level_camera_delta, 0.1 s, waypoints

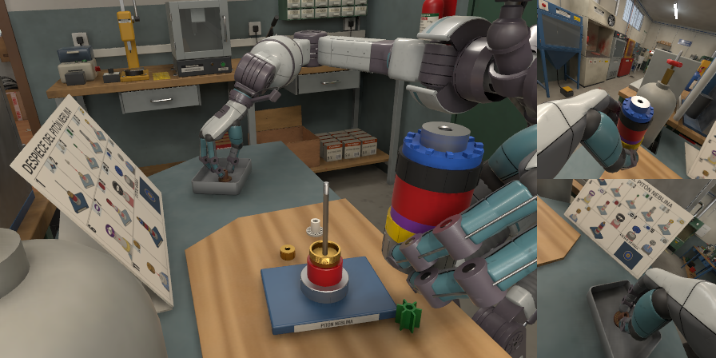R -131 390 938, 0 100 1, -87 1 -49, 6, tips 21 44 153, 33 72 155, 9 69 154. L 122 183 271, -66 67 33, 45 0 89, 50, tips 22 -22 153, 33 -92 155, 9 -93 155. Camera 427, -2 41 91, 100 4 0

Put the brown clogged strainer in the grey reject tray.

R500502502501500500494t501500500i501500500m500500499 L500498500500499500485t504470493i498517497m500513497
